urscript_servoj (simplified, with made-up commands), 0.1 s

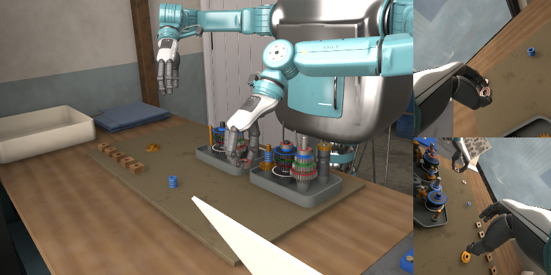R joints 101 66 -84 116 86 -60 13, 496 -230 1014, 1 0 -100, 77 64 0, 71, tips 15 3 124, 24 89 126, 6 90 126. L joints 91 37 -91 106 46 -76 77, 563 137 917, 1 0 -100, -100 -3 -1, 22, tips 15 -28 124, 24 -64 125, 6 -65 125. Torso joints 271. Base. Camera 1048 652 1227, -57 -75 -34, -78 62 -6
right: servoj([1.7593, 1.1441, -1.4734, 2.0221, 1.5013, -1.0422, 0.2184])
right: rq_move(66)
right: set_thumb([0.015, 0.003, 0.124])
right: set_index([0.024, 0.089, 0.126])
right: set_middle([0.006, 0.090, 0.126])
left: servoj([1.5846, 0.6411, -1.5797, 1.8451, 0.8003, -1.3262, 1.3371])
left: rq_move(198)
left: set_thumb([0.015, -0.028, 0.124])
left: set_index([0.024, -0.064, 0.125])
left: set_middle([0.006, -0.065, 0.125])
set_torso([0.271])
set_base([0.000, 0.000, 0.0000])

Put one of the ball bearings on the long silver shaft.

right: servoj([1.7612, 1.1447, -1.4723, 2.0235, 1.5022, -1.0440, 0.2192])
right: rq_move(65)
right: set_thumb([0.016, 0.004, 0.124])
left: servoj([1.6185, 0.5832, -1.5632, 1.9400, 0.8330, -1.3977, 1.3609])
left: rq_move(238)
left: set_thumb([0.016, -0.039, 0.121])
left: set_index([0.023, -0.059, 0.124])
left: set_middle([0.006, -0.058, 0.122])
set_torso([0.270])
set_base([0.000, 0.000, 0.0001])
